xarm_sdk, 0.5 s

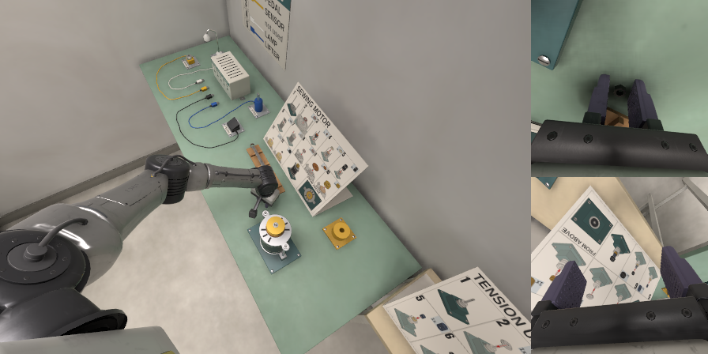R 326 -512 1108, 18 1 -98, -71 69 -13, 94. L 481 325 832, 0 1 -100, -17 99 1, 26. Base. Head 45 61. Camera 206 46 1731, 34 34 -88, 71 -71 0
right.set_servo_cartesian([325.9, -511.8, 1108.4, -172.6, 7.5, -132.9])
right.set_gripper_position(850)
left.set_servo_cartesian([481.1, 325.1, 832.2, 179.6, -0.2, -170.2])
left.set_gripper_position(236)
base.move(0.0, 0.0, 0.0)
head.move(45.1, 61.1)

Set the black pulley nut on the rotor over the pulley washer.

left.set_servo_cartesian([481.1, 325.1, 832.4, 179.6, -0.2, -170.2])
left.set_gripper_position(1)
